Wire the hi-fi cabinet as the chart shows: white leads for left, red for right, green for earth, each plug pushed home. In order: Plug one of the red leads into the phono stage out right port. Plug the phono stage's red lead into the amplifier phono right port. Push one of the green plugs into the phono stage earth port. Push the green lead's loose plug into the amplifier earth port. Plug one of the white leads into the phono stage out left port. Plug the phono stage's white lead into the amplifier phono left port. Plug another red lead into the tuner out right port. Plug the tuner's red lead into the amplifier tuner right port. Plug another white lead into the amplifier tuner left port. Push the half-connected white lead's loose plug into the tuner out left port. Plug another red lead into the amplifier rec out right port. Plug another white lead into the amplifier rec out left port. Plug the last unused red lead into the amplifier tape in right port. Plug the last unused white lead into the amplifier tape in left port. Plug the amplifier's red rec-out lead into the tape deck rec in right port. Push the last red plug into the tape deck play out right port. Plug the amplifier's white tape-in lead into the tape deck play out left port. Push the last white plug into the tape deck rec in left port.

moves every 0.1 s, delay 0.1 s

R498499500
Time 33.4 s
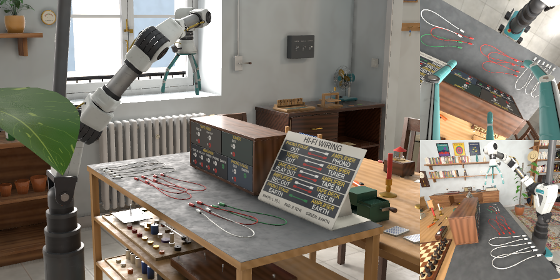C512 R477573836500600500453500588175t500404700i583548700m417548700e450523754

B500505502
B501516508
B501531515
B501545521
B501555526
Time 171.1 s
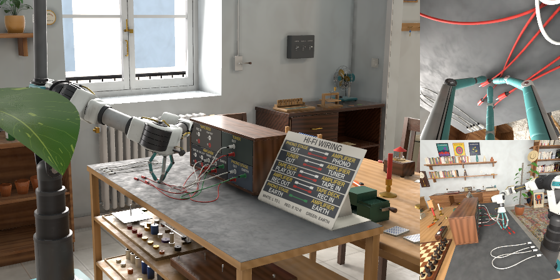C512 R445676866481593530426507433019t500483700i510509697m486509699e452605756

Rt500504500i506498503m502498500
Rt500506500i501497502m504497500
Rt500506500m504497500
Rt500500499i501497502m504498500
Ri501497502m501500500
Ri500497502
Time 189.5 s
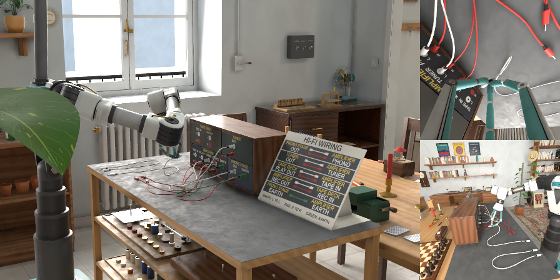C512 R463657895526594524421507561004t500489698i500505696m493505698e460607792

R541504509500516499500t500530487i471478481m536478478
R530503508t500522491i480483488m527484485
R519502507500503499500t500520492i483484489m525485486
R512500506
R506499504
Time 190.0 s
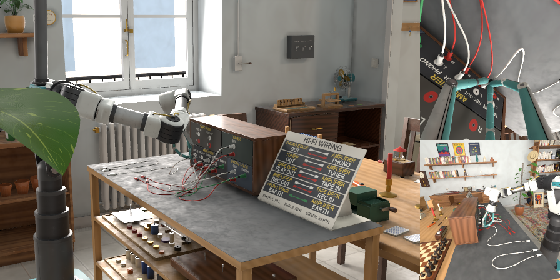C512 R478659898531594517435507575004t500489698i500505696m493505698e461606798

hold
hold
hold
R499499501500499500500
R502498503495492504500
R506497505491486507500
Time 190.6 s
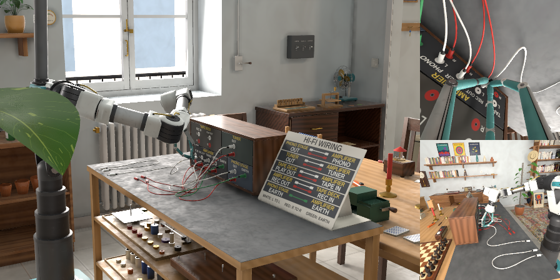C512 R479659899531593518435508575004t500489698i500505696m493505698e461606798

R508497506491487507500
R508498505
R508498505498496502500
R509498505
R510499506
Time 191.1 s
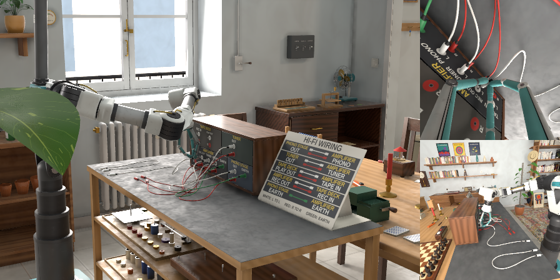C512 R482659900522597513425509565004t500489698i500505696m493505698e461603804

R511499507
R512498508
R514498509t500523491i477482486m528482484
R512498508t500524490i475480485m530481483
Rt500520492i477481486m526482485
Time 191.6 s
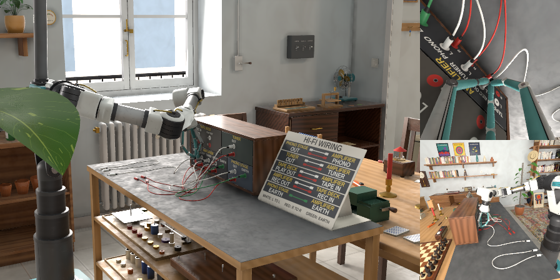C512 R485659902521597512424508565004t500491697i503507697m495506698e461603806

hold
Rt500521492i475480485m526481484
Rt500522491i474480484m527480483
Rt500523490i472479483m528480482
R504498504t500518493i478483488m522484487
R501498502t500506498i492494497m508494497
R497498500t500499500i501500500m499500500
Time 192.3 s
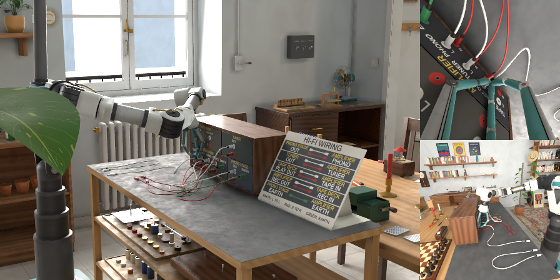C512 R486659903521597512425508565004t500491696i504507697m496506697e461603807

R494494498t500498500i501500500m499501500
R490489495500499500500t500497500i500500499m497502500
R485482492500495500500
R479477489501488499500t500498502i504501501m495502501
R466474484502474499500t500497502i506501501m494501501
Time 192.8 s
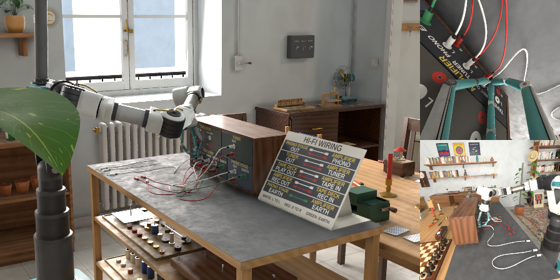C512 R485656902522597513424508564008t500489696i506508697m494507698e462602805

R454474478502461499500t500497502i506500502m494501501
R443479473503450499500t500497501i504500501m496500501
R436485471504444500500i503500501
R433493470504441500500
R432500471504440501500
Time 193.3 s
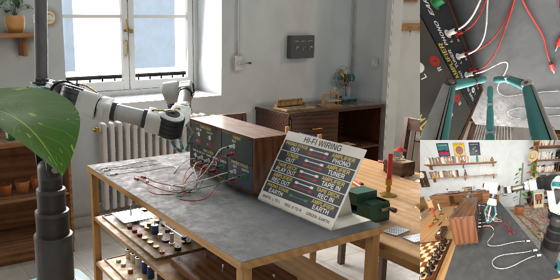C512 R467648895514596526402509520019t500484699i513509699m486508699e462601790

R432507473504439502500
R433514475503440503500
R437522479503442503500
R444528483502447503500
R455532489502460503500
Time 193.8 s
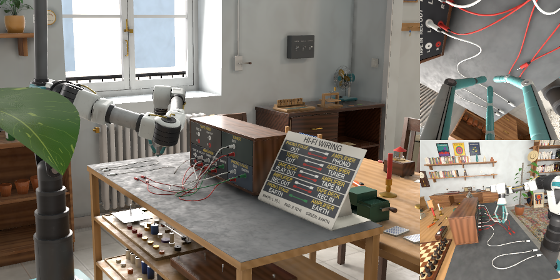C512 R440651884488594531418508443020t500484699i514509699m486508699e459605777

R467532493501473502500
R479527496
R488521499500493501500
R493514500
R495509501
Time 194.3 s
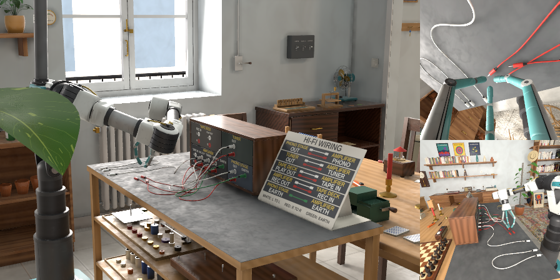C512 R426662881474593525445507417020t500484699i514509699m486508699e457611776

R496505501
hold
hold
hold
hold
